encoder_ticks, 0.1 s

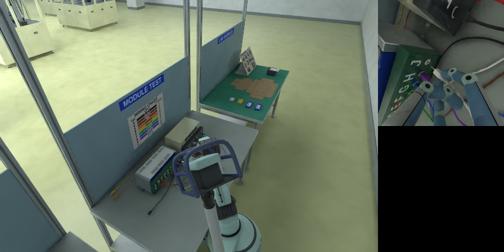R joints 47 13 119 -111 -35 -103, 405 -290 63, 56 1 -83, -83 0 -56, 18, tips 0 28 100, 11 2 144, -11 1 145. Torso joints 130. Base. Camera -235 744 1350, 40 -69 -61, -87 -49 -1
2584,2191,3404,791,1651,879,18,0,28,100,11,2,144,-11,1,145,130,0,0,2048

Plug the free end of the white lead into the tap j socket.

2578,2195,3395,787,1653,888,15,0,28,101,-9,0,133,10,1,134,130,0,0,2048
